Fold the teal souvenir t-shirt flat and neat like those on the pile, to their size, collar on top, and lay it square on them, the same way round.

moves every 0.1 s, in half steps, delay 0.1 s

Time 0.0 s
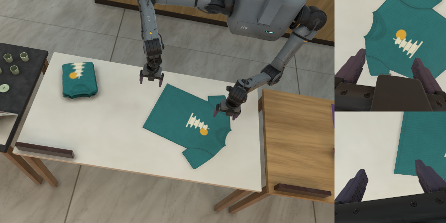C561 R516827473500600500599500487094e502737541 L615827427500600500401500513094e679801482

hold
B501497495
B502488481
B504476463
B506466448
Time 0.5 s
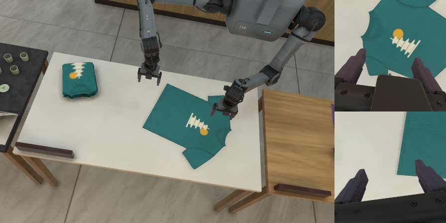C561 R510827478500600500599500484094e500737545 L608827428500600500401500517094e676801482

B507461440
B506460439
B505464444
B505471454
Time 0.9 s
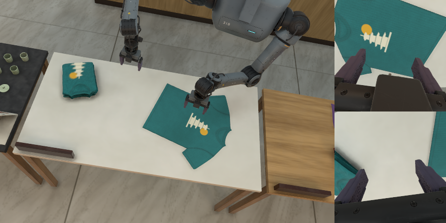C561 R484827504500600500594500466094e487737570 L571827438500600500406500534094e649801478

B504481469
B502492487
hold
hold
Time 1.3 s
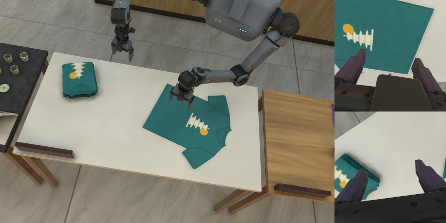C561 R474827517500600500591500459094e482738586 L555827444500600500409500541094e633801478

hold
hold
hold
hold
hold
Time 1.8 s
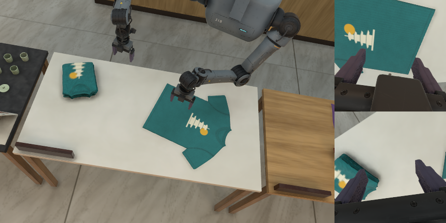C561 R475827517500600500591500459094e482737586 L557827444500600500409500541094e634801478

L506506499
L517516497502498500500
L527526495504498503500
L535534496507496503500
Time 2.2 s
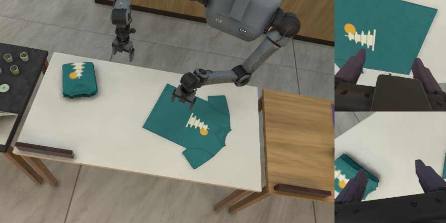C561 R475827517500600500591500459094e482737586 L559829443500600501409499540094e636802478

L541542497509494504500
L545552500511494506500
L546562506513492506500
L551572511517490507500
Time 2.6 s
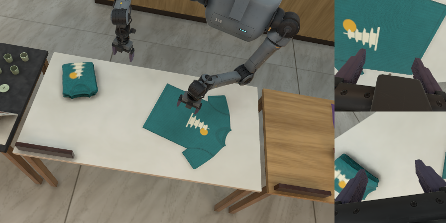C561 R475827517500600500591500459094e482737586 L567837443496600507407493537094e642807484

L563578514517486507500
L578586519515484505500
L595596524515486505500
L607592526509500504500
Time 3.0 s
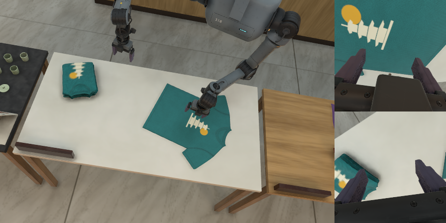C561 R475827517500600500591500459094e482737586 L584858447489597521404484525094e650812498

L600566519497526506500e553512553
L581536503486548508500e553508530
L566518496484560507500e549506521
L562512497484564507500e547504519
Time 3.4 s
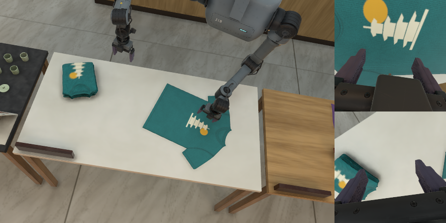C561 R475827517500600500591500459094e482737586 L604870449489597520414480547094e661815510

L564510498484566507500e547502519
L562506497485566505500e547500519
L559504499485564503500e547500519
L557502500487562502500e546498517
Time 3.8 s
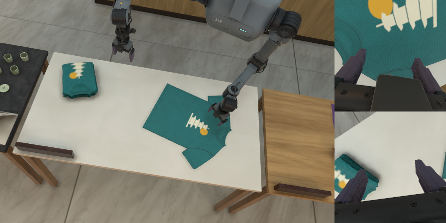C561 R475827517500600500591500459094e482737586 L617872449492599513449485585094e671815515

L553502502487562502500e544496516
L549500501488558500500e542494516
L544498502490554498500e538494515
L541496499492552499500e534494512
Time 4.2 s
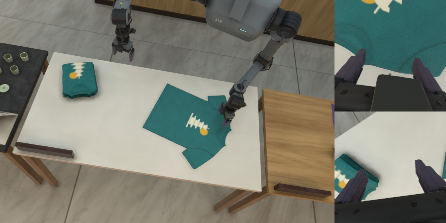C561 R475827517500600500591500459094e482737586 L629872449496600507492493599094e681814519

L536496501492546499500e530494512
L532496502494540499500e528494511
L526496501494536499500e523496508
L520496500496530499500e519496506
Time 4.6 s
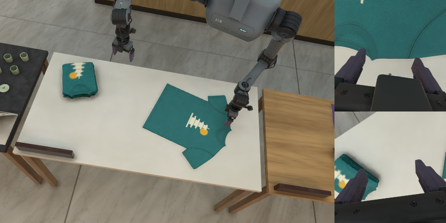C561 R475827517500600500591500459094e482737586 L637871450499600502526498597094e687813522

L516496501496522497500e515496505
L512496500498516498500e511496504
Le506498501
L502500500500502500500
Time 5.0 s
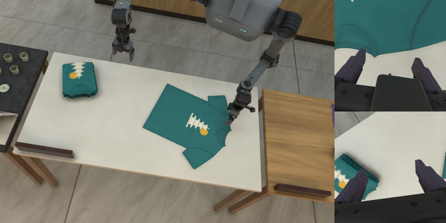C561 R475827517500600500591500459094e482737586 L640870450500600500541500591094e691812523

hold
hold
hold
hold
R500502498498498500500
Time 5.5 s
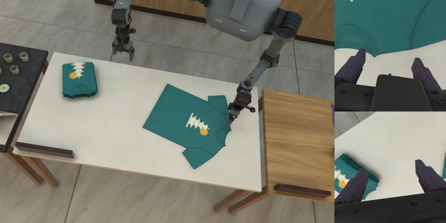C561 R475827517500600500591500459094e482737586 L640870450500600500541500591094e691812523

R501506494496494501500
R502512490496492501500
R503516484494488501500
R502518480489484502500
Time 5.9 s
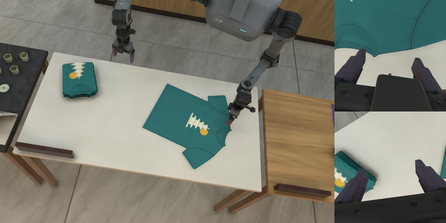C561 R475829515500600498593499462094e482738586 L640870450500600500541500591094e691812523

R506524477487480504500e512544521
R507528473484478507500
R506528467482476509500
R507530465482474509500e516542515
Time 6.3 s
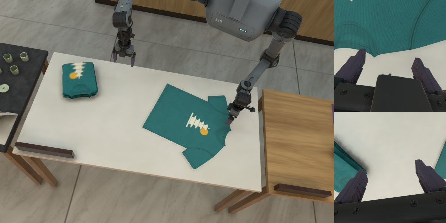C561 R476834510498599488597500477094e484745588 L640870450500600500541500591094e691812523

R507530463482472511500e519548516
R507530461481472515500e523552517
R507532461482472519500e526552515
R510530459484472521500e528556515
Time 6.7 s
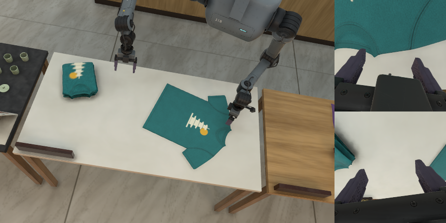C561 R478841501492596472600508500094e488754592 L640870450500600500541500591094e691812523

R510528459483474523500e534558514
R509528463487474526500e538560515
R510526467491476529500e540560514
R512524470493478529500e545560510
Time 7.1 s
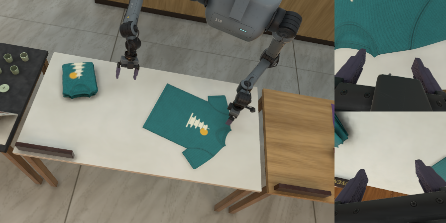C561 R480848493482590460595527518094e495767594 L640870450500600500541500591094e691812523

R513524474497480528500e549560509
R514524480501482529500e554560506
R515524484505484527500e556560504
R520524491510486524500e557558500
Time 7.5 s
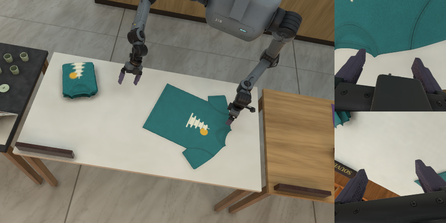C561 R483853487470584455583546531094e505780596 L640870450500600500541500591094e691812523

R525524498514488523500e560554497
R530526504519488520500e562550495
R535528507524488515500e565548492
R541526510524488511500e563544487
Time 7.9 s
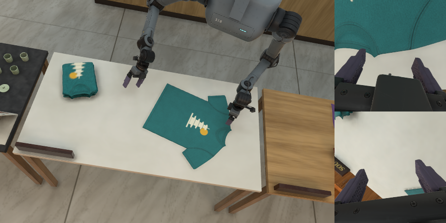C561 R489859487461584462571554545094e519793596 L640870450500600500541500591094e691812523

R548526513525486507500e563540489
R554528516526486501500e561536487
R558526517527486497500e560532483
R563522514528484493500e556528482
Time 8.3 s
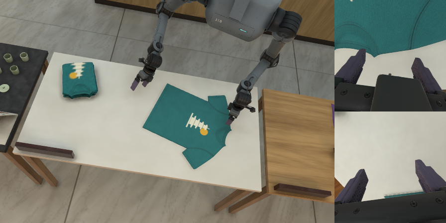C561 R498864490461588474565547560094e533802593 L640870450500600500541500591094e691812523

R569520513525482488500e555524480
R569518513523482486500e552522481
R569514513521482486500e550518481
R570510509517484483500
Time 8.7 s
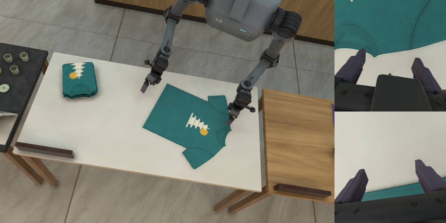C561 R515869494473596488558526577094e546808589 L640870450500600500541500591094e691812523

R568508505515484483500
R562506503512484482500
R558502503509484483500e540510483
R555502502507486483500e527508485
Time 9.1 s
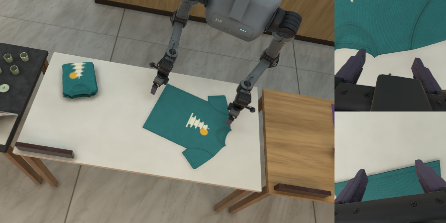C561 R528870495485599495552512585094e557810585 L640870450500600500541500591094e691812523

R544500502507488485500
R538498501504490489500
R529498499504492491500
R520500500503494493500
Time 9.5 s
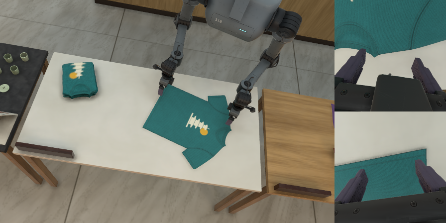C561 R539870495497600499543502590094e563812582 L640870450500600500541500591094e691812523

R511500498
R504500501
hold
hold
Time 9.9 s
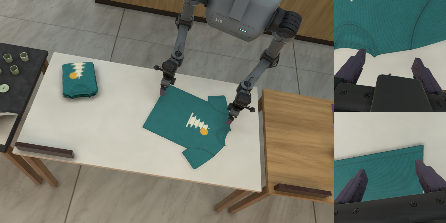C561 R541870495500600500542500591094e565812581 L640870450500600500541500591094e691812523

hold
R500504500500500500494 L500506500500500500494
R500512502500500500480 L500512500500500500480
R500520502 L500520500
R500526500500500500466 L500526500500500500472
R500530500 L500530498
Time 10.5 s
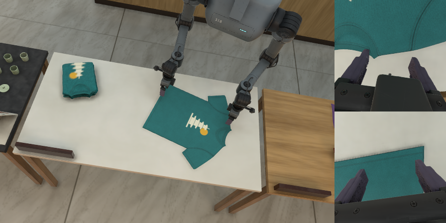C561 R541873495500600500542500591092e566812581 L640873450500600500541500591074e690812524

R500530500498500500468 L500530498498500500485
R498530500 L500530498
R500530500 L500530500
R498530500 L500530500
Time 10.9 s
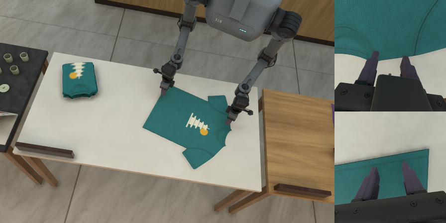C561 R541880495500600500542500591046e570812580 L640880449500600500541500591045e687813525

R500528502 L500528498
R500522500 L500522498
R500514500 L500514500
hold
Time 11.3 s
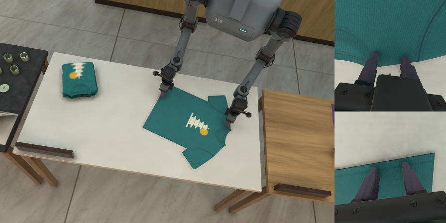C561 R541885495500600500542500591046e572812578 L640886449500600500541500591045e684813526

R500502500 L500502500
hold
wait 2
R500502500 L500502500
hold
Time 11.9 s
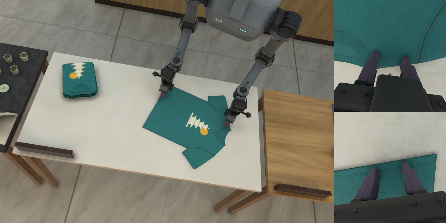C561 R541886495500600500542500591046e572812578 L640886449500600499541500591045e684813526

R500502500
R500504500 L500502500
hold
hold
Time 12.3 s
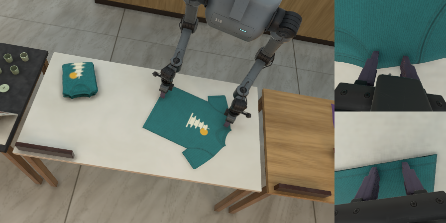C561 R541887495500600500542500591046e572812578 L640887449500600499541500591045e684813526

L500502500
R500504500
hold
hold
L500502500
R500504500500500500496 L500502500500500500496
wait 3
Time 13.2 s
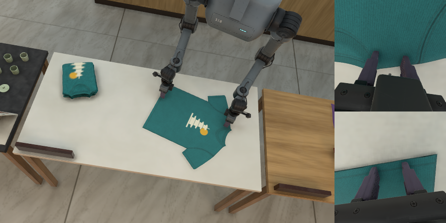C561 R541887495500600500542500591042e572813577 L640887449500600499541500591045e683813526

R502506502500500500497
L500504500500500500497
R502504502
L502502502
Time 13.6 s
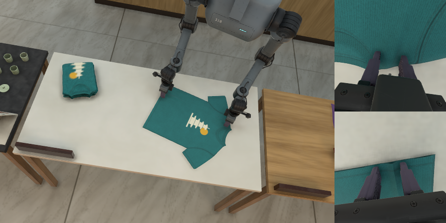C561 R541887495500600499542501591039e572812578 L640887449500600499541500591039e683813526

R502504502500500500497 L502502502500500500497
hold
R502506502500500500495 L502502500500500500495
hold
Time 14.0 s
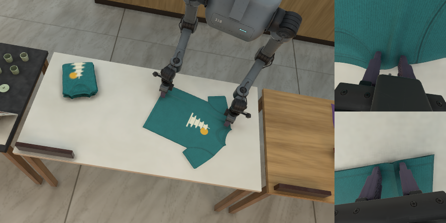C561 R541887495500600499542501591032e572813578 L640887449500600499541501591031e683813526

R502504502500500498497
L502504502
R502506502500500500497 L502504502500500500495
hold
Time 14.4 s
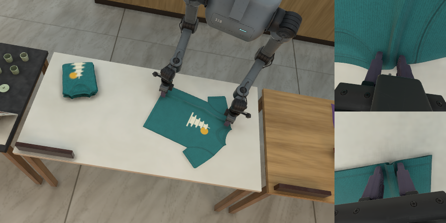C561 R541887495500600499542500591026e572813577 L640887449500600499541501591026e683813526

hold
R502504502 L502502500
R502504502502500500495 L502502500500500500495
L502504500
R500506502500500500497 L502504502500500500497
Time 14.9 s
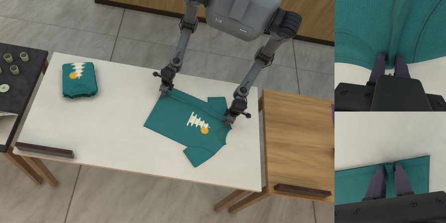C561 R541887495500600500542500591021e571813578 L640887449500600499542501591021e683813526

R500506502500500500490
R502504502500500500497 L502504502502500498497
hold
R502506502500498498497 L502504502500500500495
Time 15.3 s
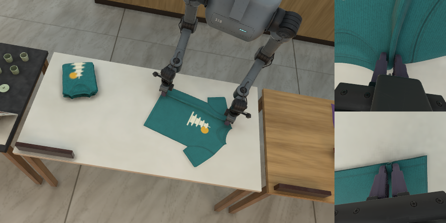C561 R541887495500600500542501591012e571813578 L640887449500600500542500591016e683813526

hold
R501504504500500500496 L502504502500500500497
hold
hold
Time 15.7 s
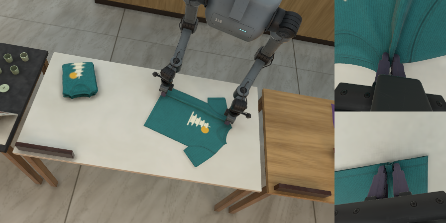C561 R541887495500600499541501591014e572813578 L640887449499600499542501591009e683813526

hold
R502506502500500500497
hold
R502504502502500500509 L502504502500500498505
hold
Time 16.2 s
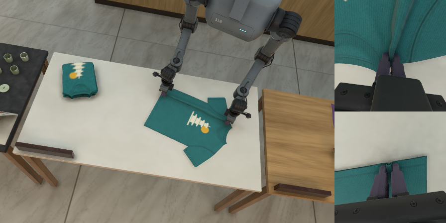C561 R541887495500600499542501591009e572812578 L640887449499600499542501591009e683813526

R500504502500500498497 L502504502500500500497
hold
R502504502500500500497
L502504502502500500494
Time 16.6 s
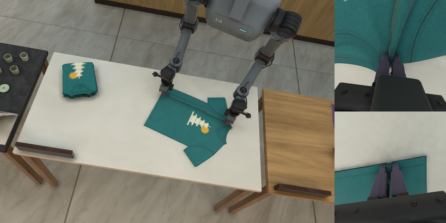C561 R541887495500600500542500591011e572813577 L640887449500600499542501591014e683813526

R502506502
R502506502500500500505
R502504502
hold
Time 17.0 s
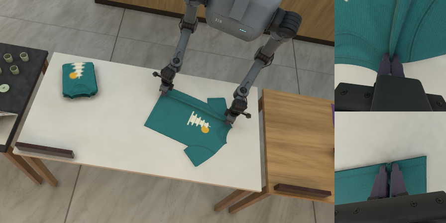C561 R541887495500600499542501591008e572813578 L640887449499600500542501591006e682813526

R502504502500500498490 L502504500500500498495
hold
hold
hold
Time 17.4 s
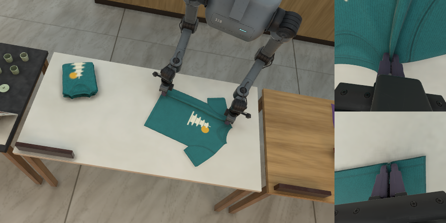C561 R541887495500600499542500591008e572813577 L640887449500600500542500591006e683813526

L502504502
hold
R500506502
hold
R502504502
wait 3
R500500502 L502500502
R500490502e498484500 L502488502e498484502
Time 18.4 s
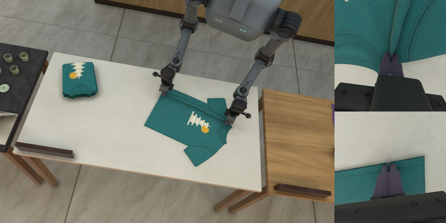C561 R541887495500600499542500591004e572812577 L640887449500600500542500591004e683813526

R502472502e498466500 L502472500e496466501
R500458500e498458500 L500458500e500456502
R500448498e496458501 L500448498e506458501
R500450500e496460501 L500450500e504458501
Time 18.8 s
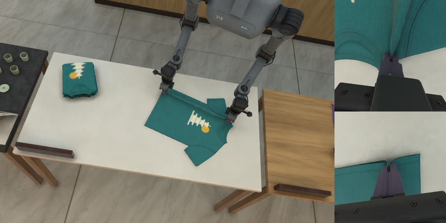C561 R541881495501600500542500591004e572807578 L640881449500600500542500591004e683807526

R500458500e500460500 L500460500e500460500
R500462500e500460498 L500462500e500460502
R500462500e498460498 L500460500e500460502
R500462500e498460500 L500462500e500460502
